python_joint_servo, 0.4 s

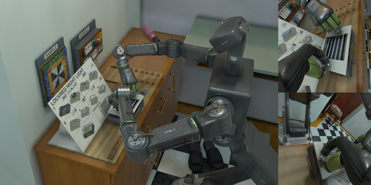R joints 78 27 -75 61 115 -101 -99, 496 -139 94, -3 3 -100, -71 70 4, 19, tips 15 30 124, 23 64 125, 6 64 124, -9 40 66, -21 39 59. L joints 74 34 -77 100 71 -57 10, 504 25 100, 3 -4 -100, -56 83 -5, 6, tips 14 -38 122, 23 -58 124, 5 -60 124, -11 -43 56, -22 -42 51. Torso joints 356. Base. Camera 59 1225 1181, 22 -76 -61, -96 -29 2
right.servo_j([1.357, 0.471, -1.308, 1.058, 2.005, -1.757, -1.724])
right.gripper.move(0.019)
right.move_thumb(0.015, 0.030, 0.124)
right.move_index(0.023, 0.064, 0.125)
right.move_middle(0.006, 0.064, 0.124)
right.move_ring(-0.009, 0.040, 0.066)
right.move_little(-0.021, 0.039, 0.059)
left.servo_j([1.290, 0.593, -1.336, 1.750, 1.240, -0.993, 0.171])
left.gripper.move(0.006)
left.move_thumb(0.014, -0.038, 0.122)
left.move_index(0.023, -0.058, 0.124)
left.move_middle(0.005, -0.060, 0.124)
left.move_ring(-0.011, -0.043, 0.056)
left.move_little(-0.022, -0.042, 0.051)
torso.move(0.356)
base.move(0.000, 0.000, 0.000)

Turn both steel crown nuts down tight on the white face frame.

right.servo_j([1.292, 0.761, -1.294, 1.493, 1.918, -1.220, -0.977])
right.gripper.move(0.000)
right.move_thumb(0.020, 0.067, 0.107)
right.move_index(0.021, 0.045, 0.118)
right.move_middle(0.005, 0.048, 0.117)
right.move_ring(-0.010, 0.040, 0.061)
right.move_little(-0.020, 0.040, 0.056)
left.servo_j([1.285, 0.591, -1.340, 1.745, 1.239, -0.990, 0.167])
left.gripper.move(0.000)
left.move_thumb(0.017, -0.051, 0.118)
left.move_index(0.022, -0.053, 0.122)
left.move_middle(0.005, -0.054, 0.121)
left.move_ring(-0.011, -0.043, 0.055)
left.move_little(-0.021, -0.042, 0.051)
torso.move(0.355)
